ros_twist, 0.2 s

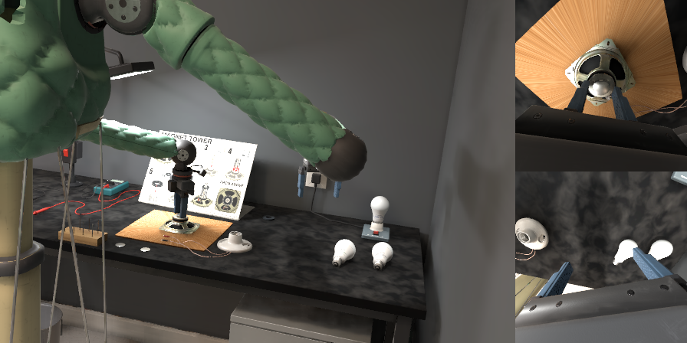R 672 -611 200, 0 0 -100, 47 -88 0, 110. L 679 -147 62, 0 0 -100, -72 -70 0, 42. Base. Camera -1024 -777 659, 95 21 -23, 23 -97 8

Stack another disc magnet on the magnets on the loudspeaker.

right_twist: {linear: {x: 0.002, y: 0.000, z: -0.001}, angular: {x: 0.00, y: 0.00, z: 0.00}}
right_gripper: {position: 0.110}
left_twist: {linear: {x: -0.088, y: 0.009, z: 0.097}, angular: {x: 0.00, y: 0.00, z: 0.00}}
left_gripper: {position: 0.042}
cmd_vel: {linear: {x: 0.000, y: 0.000}, angular: {z: 0.00}}
